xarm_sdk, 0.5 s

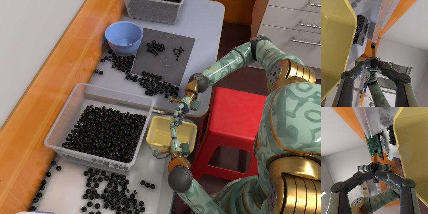R 344 -78 846, 27 96 -8, -20 -3 -98, 1, tips 0 -6 85, 0 5 86. L 347 -66 845, 30 -95 -4, 21 3 98, 3, tips 0 8 96, 0 -7 96. Camera 290 451 1604, 11 -60 -79, -97 -22 3
right.set_servo_cartesian([343.6, -77.7, 846.1, -94.7, 10.7, -16.4])
right.set_gripper_position(10)
right.move_thumb(0.0, -6.4, 85.2)
right.move_index(0.0, 5.5, 85.8)
left.set_servo_cartesian([346.6, -66.4, 845.0, 92.3, 11.7, 18.2])
left.set_gripper_position(35)
left.move_thumb(0.0, 7.6, 95.5)
left.move_index(0.0, -6.7, 96.4)

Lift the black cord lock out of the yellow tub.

right.set_servo_cartesian([341.2, -87.4, 847.1, -94.7, 10.7, -16.4])
right.set_gripper_position(0)
right.move_thumb(0.0, 7.4, 74.2)
right.move_index(0.0, -15.8, 67.9)
left.set_servo_cartesian([353.6, -40.6, 842.3, 92.3, 11.7, 18.3])
left.set_gripper_position(0)
left.move_thumb(0.0, -12.5, 83.1)
left.move_index(0.0, 21.5, 75.2)
